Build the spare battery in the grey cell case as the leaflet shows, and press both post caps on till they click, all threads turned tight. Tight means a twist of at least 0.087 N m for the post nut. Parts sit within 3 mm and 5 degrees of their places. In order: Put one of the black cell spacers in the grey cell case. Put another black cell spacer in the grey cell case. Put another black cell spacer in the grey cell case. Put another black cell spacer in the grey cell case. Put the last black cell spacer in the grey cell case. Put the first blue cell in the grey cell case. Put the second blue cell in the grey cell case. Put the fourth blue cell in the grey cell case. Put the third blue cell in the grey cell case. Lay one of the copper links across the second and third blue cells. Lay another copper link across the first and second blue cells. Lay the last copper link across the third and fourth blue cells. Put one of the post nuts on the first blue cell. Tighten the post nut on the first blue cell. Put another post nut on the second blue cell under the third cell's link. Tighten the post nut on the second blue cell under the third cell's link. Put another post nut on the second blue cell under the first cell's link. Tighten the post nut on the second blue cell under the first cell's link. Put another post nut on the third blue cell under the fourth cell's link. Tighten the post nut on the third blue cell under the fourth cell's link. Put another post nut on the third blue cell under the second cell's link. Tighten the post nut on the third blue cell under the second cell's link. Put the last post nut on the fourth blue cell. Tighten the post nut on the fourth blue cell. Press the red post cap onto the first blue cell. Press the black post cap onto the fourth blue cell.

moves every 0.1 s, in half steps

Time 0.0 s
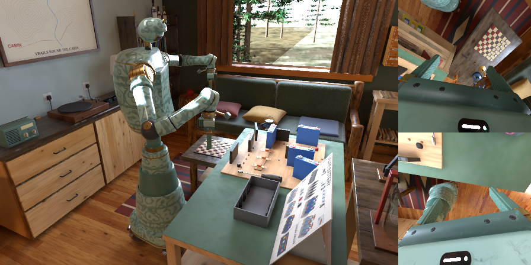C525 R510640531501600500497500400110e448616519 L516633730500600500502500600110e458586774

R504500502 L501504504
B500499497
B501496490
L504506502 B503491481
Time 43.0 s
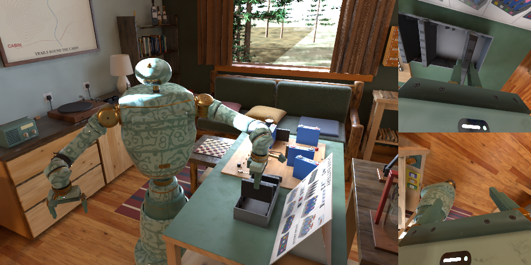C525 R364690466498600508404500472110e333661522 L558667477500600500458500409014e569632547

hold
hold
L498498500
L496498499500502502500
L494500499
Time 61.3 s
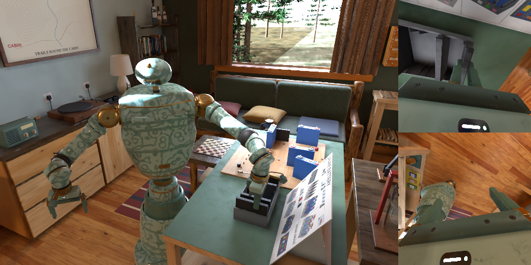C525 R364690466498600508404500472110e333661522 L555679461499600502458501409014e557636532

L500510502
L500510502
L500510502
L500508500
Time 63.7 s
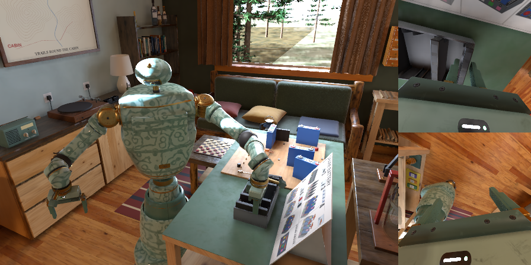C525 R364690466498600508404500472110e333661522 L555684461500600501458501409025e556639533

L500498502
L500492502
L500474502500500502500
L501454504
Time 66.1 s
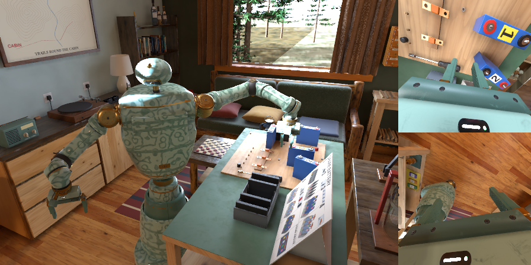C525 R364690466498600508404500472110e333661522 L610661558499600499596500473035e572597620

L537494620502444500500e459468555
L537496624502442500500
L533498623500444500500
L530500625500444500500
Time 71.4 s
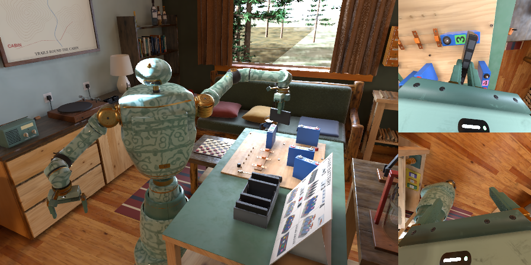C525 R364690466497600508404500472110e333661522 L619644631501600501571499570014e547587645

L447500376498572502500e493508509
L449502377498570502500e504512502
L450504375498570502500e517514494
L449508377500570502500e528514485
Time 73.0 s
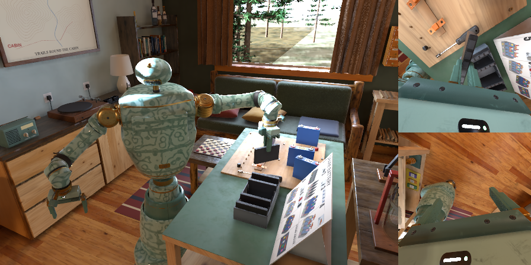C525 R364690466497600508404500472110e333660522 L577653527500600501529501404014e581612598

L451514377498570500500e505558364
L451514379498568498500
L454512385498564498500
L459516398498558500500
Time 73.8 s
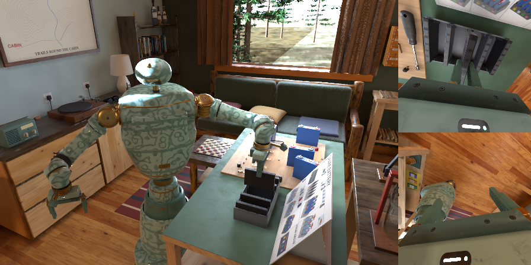C525 R364690466497600508404500472110e333661522 L563663491500600501458501409014e576630559

L500530500
hold
hold
hold
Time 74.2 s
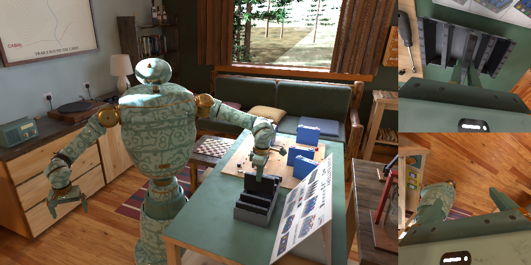C525 R364690466498600508404500472110e333661522 L563667491500600500458500409014e575632560

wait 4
L502500500
L502500498502500502500
L502500498501500504500
L502500498
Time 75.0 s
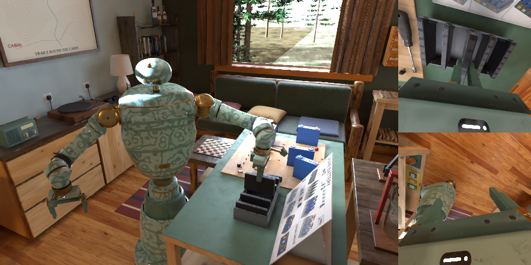C525 R364690466498600508404500472110e333661522 L563667491499600501458500409014e575632559

L502504500
L500508500
L500510500
L500510500
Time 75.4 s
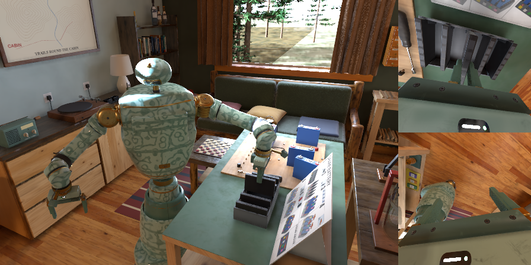C525 R364690466498600508404500472110e333661522 L563669490499600501458500409014e575633559

L500510502
L500510502
L500510502
L500510500
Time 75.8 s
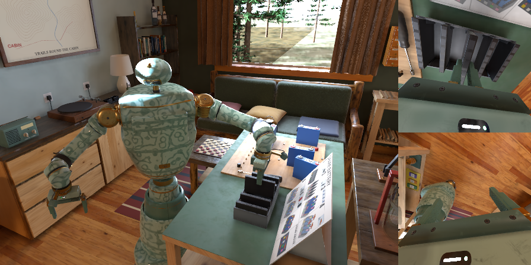C525 R364690466498600508404500472110e333661522 L563671491498600501458500409014e574635560

L500510500
L500510500
L500510502
L500510502
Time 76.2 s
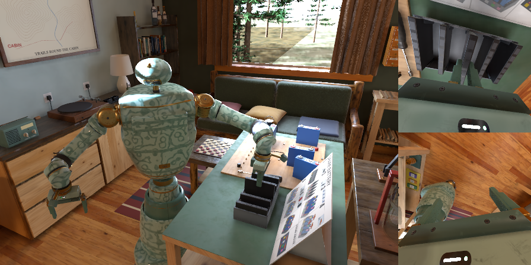C525 R364690466498600508404500472110e333661522 L563674490498600501458500409014e574636560

L500510500
L500510500
L500510500
L500510500
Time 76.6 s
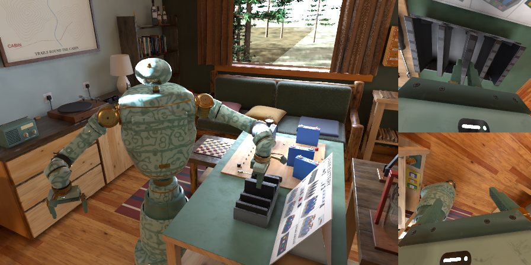C525 R364690466498600508404500472110e333661522 L563676490498600501458500409014e574638560

L500510500
L500510502
L500510502e496514499
L500510500
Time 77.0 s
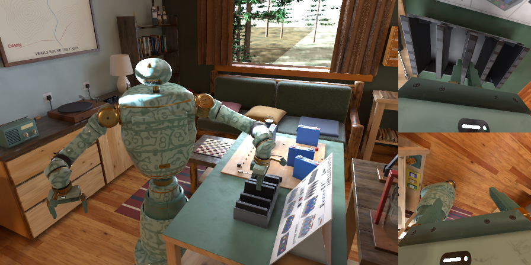C525 R364690466498600508404500472110e333661522 L563679491498600501458500409014e573640561

L500510500
L500510500
L500510500
L500510500
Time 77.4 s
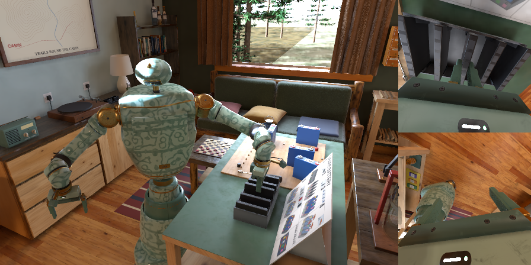C525 R364690466498600508404500472110e333661522 L563681490498600501458500409014e573642561

L502510500
L502512500
L500512500
L500510500
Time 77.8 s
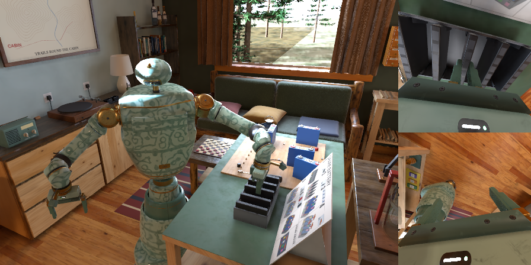C525 R364690466498600508404500472110e333661522 L563684490498600501458500409014e572643561

L500506500
L502504500
L502506500
hold
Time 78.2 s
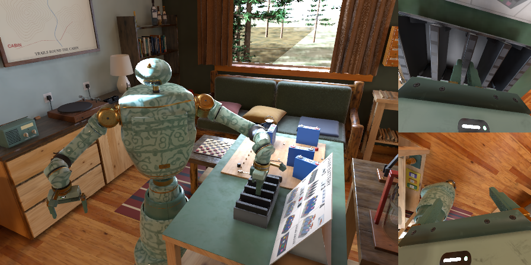C525 R364690466498600508404500472110e333661522 L563685491498600501458500409014e572644561

hold
L500500500
hold
hold
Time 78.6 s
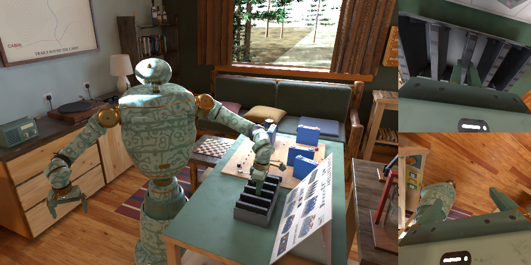C525 R364690466498600508404500472110e333661522 L563685490499600501458500409014e572644561

hold
hold
hold
L502500500500500500511
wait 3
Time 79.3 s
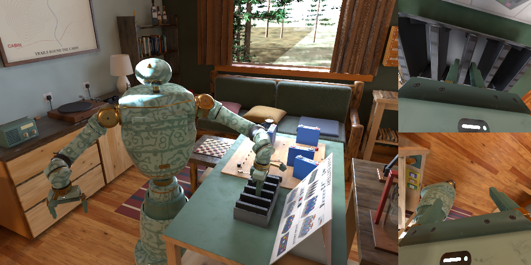C525 R364690466498600508404500472110e333661522 L563685490499600501458500409025e572644561

L498484502
L500460502
L507444509
L516442518
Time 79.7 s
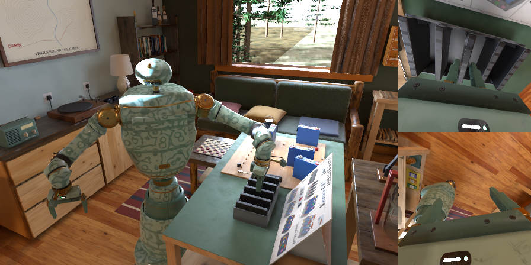C525 R364690466498600508404500472110e333661522 L564678491499600501458500409025e574639561

L533452539500500500531
L555464561
L572472580
L582474587
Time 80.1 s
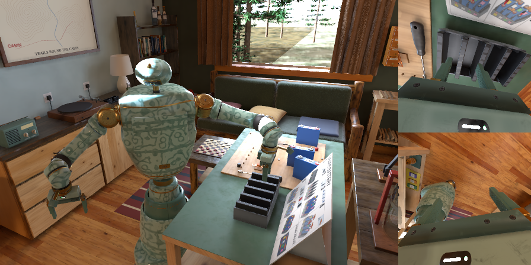C525 R364690466498600508404500472110e333661522 L574670502499600500458500409056e579632573

L583474591
L585474594
L585474594500498498500
L587474594
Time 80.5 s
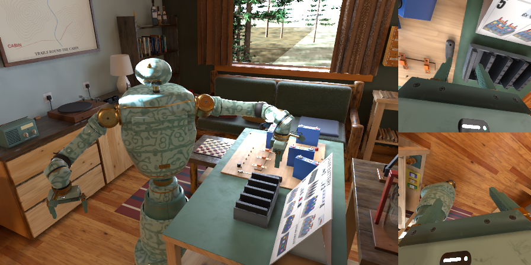C525 R364690466498600508404500472110e333661522 L592665522499600500459500409056e581620593

L585474592
L585474592
L585482594
L588490596
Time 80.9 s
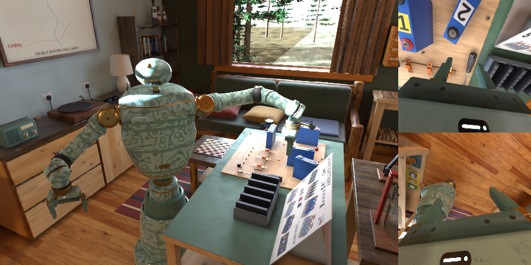C525 R364690466498600508404500472110e333661522 L611660541499600500459500409056e579603606

L588496596
L589498594
L578502583
L564508569500498498500
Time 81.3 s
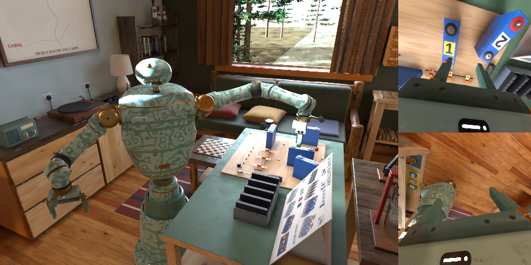C525 R364690466498600508404500472110e333661522 L629660561499600500459500409056e576599611

L544520546
L525532527
L511532511
hold
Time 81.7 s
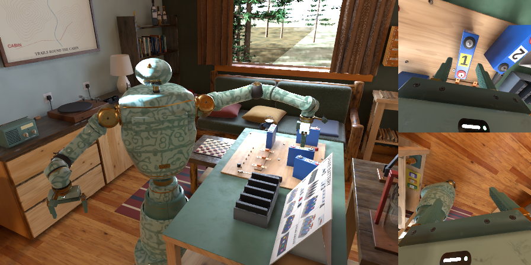C525 R364690466498600508404500472110e333661522 L635665568500600500460500408056e577601610

hold
hold
hold
hold
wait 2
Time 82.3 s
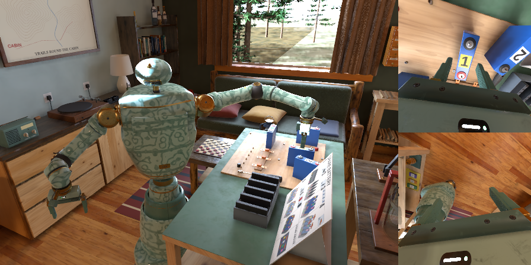C525 R364690466498600508404500472110e333661522 L635666568500600500460500408056e577601610

L498518500
L496534499
L496540498
L498534500
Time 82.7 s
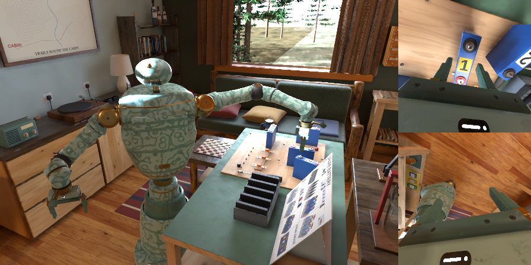C525 R364690466498600508404500472110e333661522 L635672567500600500460500408056e577602610

L500526500
L500518502
L500510500
hold
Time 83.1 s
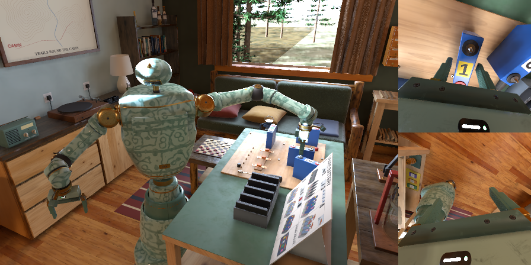C525 R364690466498600508404500472110e333661522 L635676567500600500460500408056e578603609

hold
L500498502500498500460
L500498502500498500460
L500500500500500500460
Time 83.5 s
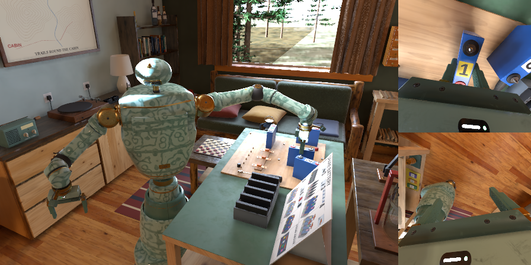C525 R364690466498600508404500472110e333661522 L635676567500600500461500408035e578603609

L500500500500500500490
L500500500500500500490
L500500500500500500490
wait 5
L500474500
L500448500
L500418502
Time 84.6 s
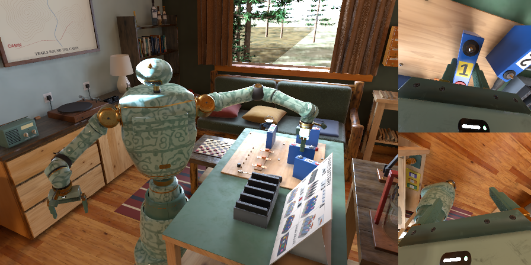C525 R365690466497600508404500472110e333661522 L635670567499600501461501408035e577602610

L498398502
L498394502
L500398500
L498406498
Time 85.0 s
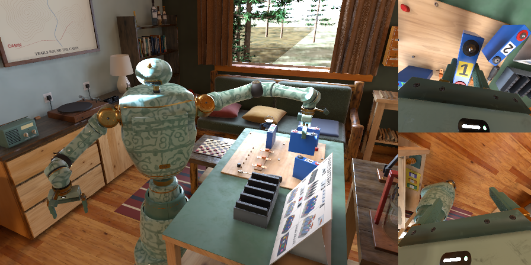C525 R364690466497600508404500472110e333661522 L635651567499600501461500408035e576598610

L493410493498502498500
L478424481
L462442467
L438462448
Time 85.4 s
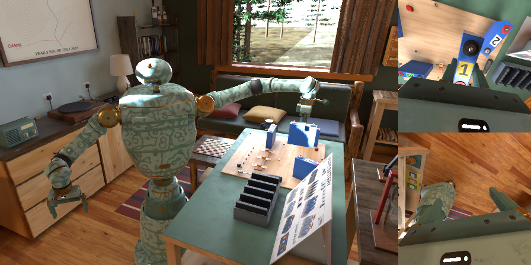C525 R364690466497600508404500472110e333661522 L630639562500600501460500408035e576594610

L418476431
L407486422
L406488417498502500500
L406494417
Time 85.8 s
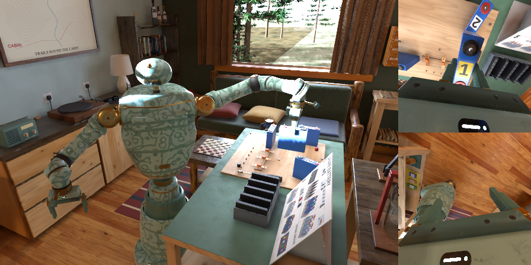C525 R364690466497600508404500472110e333661522 L611638546501600500460500408035e575590609

L406500417500502502500
L408510420500502502500
L408520420
L409526422
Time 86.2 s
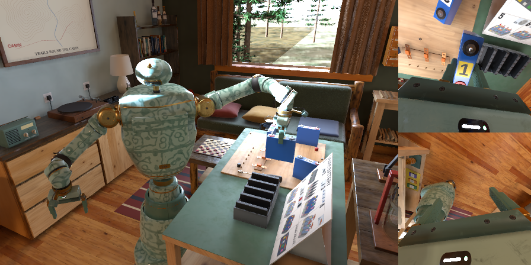C525 R364690466497600508404500472110e333661522 L593642529500600500459500409035e576588601

L407528422500502502500
L411526424
L420526431
L440524450498502500500
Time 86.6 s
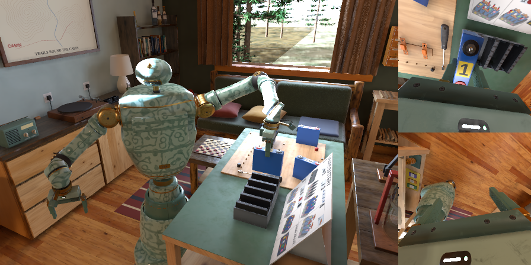C525 R364690466497600508404500472110e333661522 L576650514500600500459500409035e575581586

L462522469
L481508488
L494496497
hold
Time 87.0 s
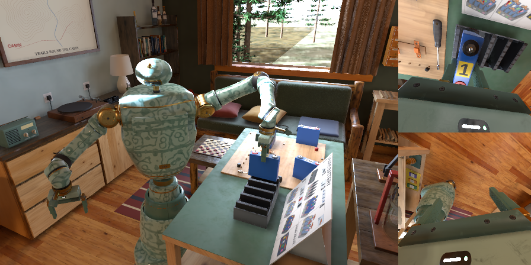C525 R364690466497600508404500472110e333661522 L573653511500600500458500409035e575580581

hold
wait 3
L500492502
L502492502
L504492502500498502500
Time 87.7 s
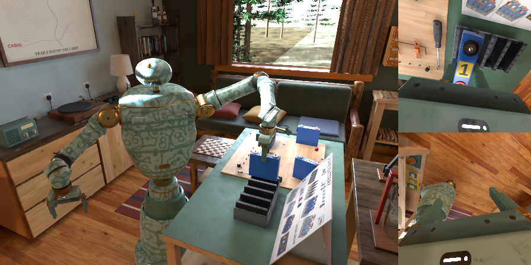C525 R364690466497600508404500472110e333661522 L573653511500600500458500409035e575580581

L506492503
L505492505
L505492505498498500500
L501494504
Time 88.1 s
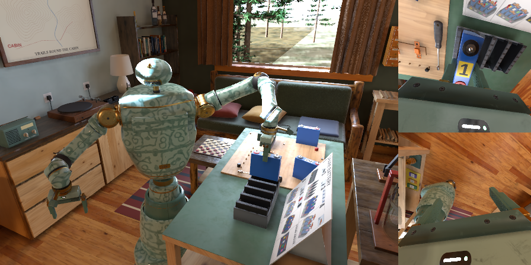C525 R364690466497600508404500472110e333661522 L575653511499600499460499409035e575581582

L500498502
L498502502
L498502500
L498504502
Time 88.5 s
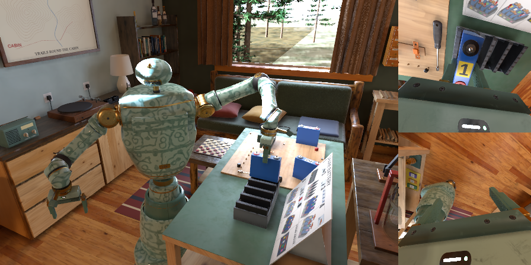C525 R364690466497600508404500472110e333661522 L575655511499600499460498409035e575582582

L500504502
L500504502
L498502502
L498502502
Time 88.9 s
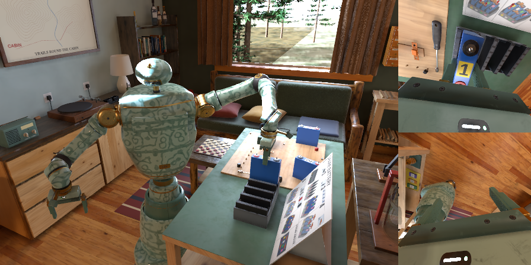C525 R364690466497600508404500472110e333661522 L575658511499600499460498409035e576583582

L498502502
L498504502
L498504502
L498502502
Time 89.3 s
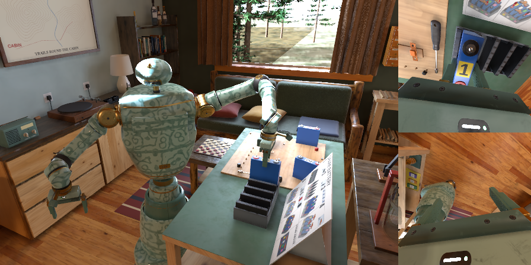C525 R364690466497600508404500472110e333661522 L575660512499600499460499409035e576584581

L498502502
L498502500
L500504502
L500502502
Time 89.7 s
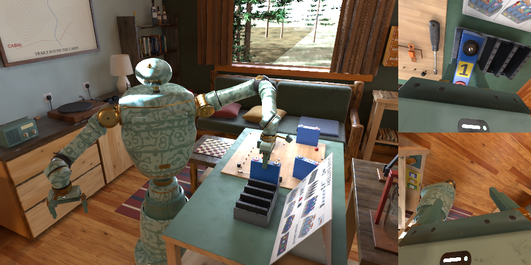C525 R364690466497600508404500472110e333661522 L575663512499600499460499409035e577585581

L498504502
L498502500
L498504500
L500504502
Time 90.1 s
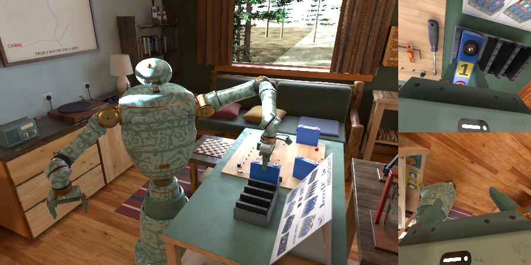C525 R364690466497600508404500472110e333661522 L575665511499600499460499409035e577585580

L500504502
L500502502
L498502500
L498504500
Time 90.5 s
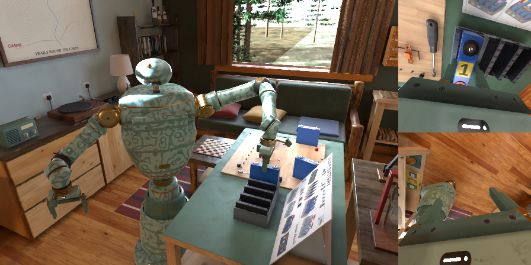C525 R364690466497600508404500472110e333661522 L575667511499600499460499408035e577586580

L500504502500500500500
L500502502
L498502500
L498504500
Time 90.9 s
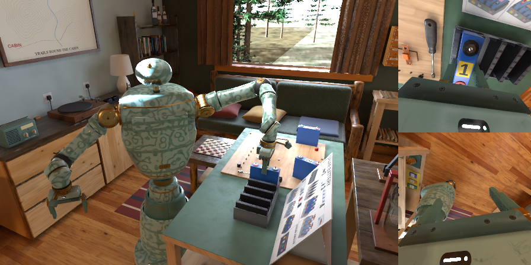C525 R364690466497600508404500472110e333661522 L575670511499600499460499409035e577587579

L498504502
L500502502
L500502502
L498504500
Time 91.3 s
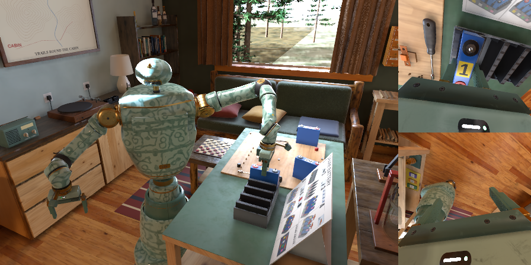C525 R364690466497600508404500472110e333661522 L575672512499600499460498409035e578588579

L498504500
L500504500
L500502502
L500502502
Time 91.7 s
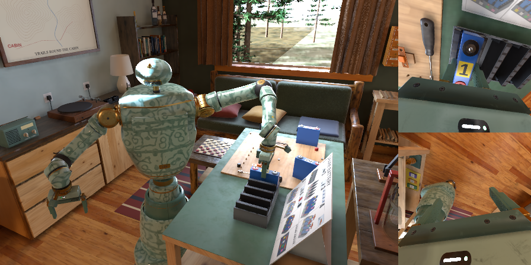C525 R364690466497600508404500472110e333661522 L575675512499600499460498409035e578589578

L500504502
L498502500
L498500500
L498498500
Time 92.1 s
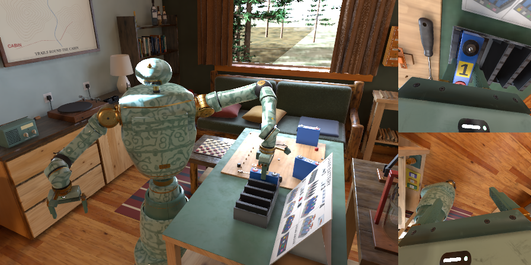C525 R364690466497600508404500472110e333661522 L575676511499600499460499409035e578590577

L500498502
L500500502
L500492500500500500500
hold
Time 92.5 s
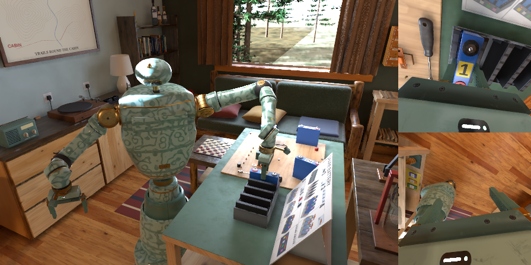C525 R364690466497600508404500472110e333661522 L575676511499600499460499409035e578589577

hold
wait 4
L498494502
L498496502
L498500502500500502500
